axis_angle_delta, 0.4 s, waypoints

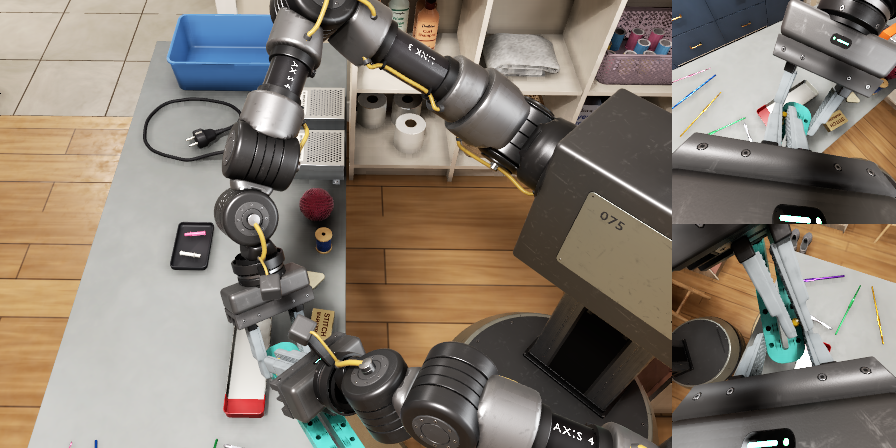R 558 -268 902, 26 59 -76, 96 -24 14, 50. L 575 -259 933, 11 -77 -63, -99 0 -16, 7. Camera 762 38 1675, -43 -44 -79, -72 70 0

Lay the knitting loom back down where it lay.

right position: 0.0 0.0 -0.3; rotation: -0.43 0.88 -0.18 0.4; gripper: 4.0
left position: -0.4 -0.4 2.4; rotation: -0.93 0.02 -0.36 0.7; gripper: 0.0
